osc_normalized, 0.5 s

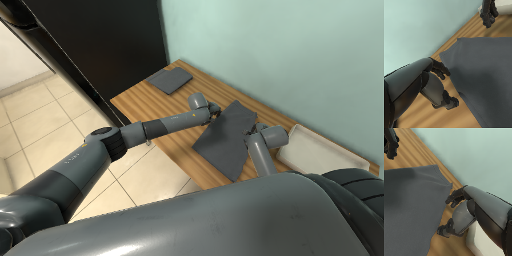R 355 -390 899, 1 0 -100, 78 -62 1, 64, tips 16 6 123, 27 87 125, 6 87 125, -16 87 121. L 519 -216 895, 1 -1 -100, -51 86 -2, 63, tips 17 -7 124, 27 -86 125, 6 -87 125, -16 -87 121. Base. Head -12 58. Camera 117 -15 1487, 52 -11 -85, -21 -98 0

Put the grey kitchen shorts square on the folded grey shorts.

[-0.051, 0.118, -0.183, -0.004, 0.002, -0.250, -0.34, 0.000, 0.000, 0.000, 0.000, 0.000, 0.000, 0.000, 0.000, 0.000, 0.000, 0.000, 0.000, -0.026, -0.135, -0.228, -0.001, 0.000, -0.009, -0.32, 0.000, 0.000, 0.000, 0.000, 0.000, 0.000, 0.000, 0.000, 0.000, 0.000, 0.000, 0.000, 0.000, 0.000, 0.000, 0.000, 0.000]
